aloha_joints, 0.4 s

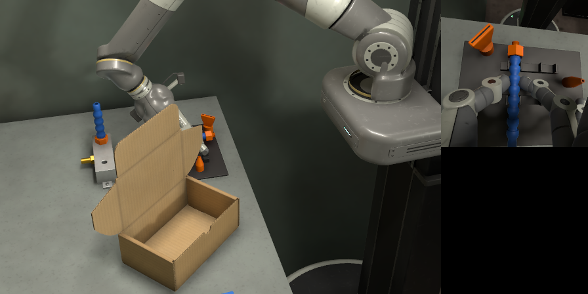R joints 30 56 5 87 -38 86 -132, 446 -242 30, -57 12 -81, 6 99 11, 11, tips 0 -18 175, 30 113 166, 0 16 177, -30 112 167. Torso joints 849. Base. Camera 718 1133 1040, -20 -77 -60, -96 26 -2
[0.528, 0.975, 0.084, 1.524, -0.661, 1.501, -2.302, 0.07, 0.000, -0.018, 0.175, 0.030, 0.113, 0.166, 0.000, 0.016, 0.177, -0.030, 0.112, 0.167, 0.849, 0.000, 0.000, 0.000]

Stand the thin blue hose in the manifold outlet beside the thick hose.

[0.548, 0.862, 0.111, 1.592, -0.623, 1.445, -2.292, 0.00, 0.000, 0.002, 0.166, 0.030, 0.100, 0.175, 0.000, -0.017, 0.160, -0.030, 0.100, 0.174, 0.849, 0.000, 0.000, 0.000]
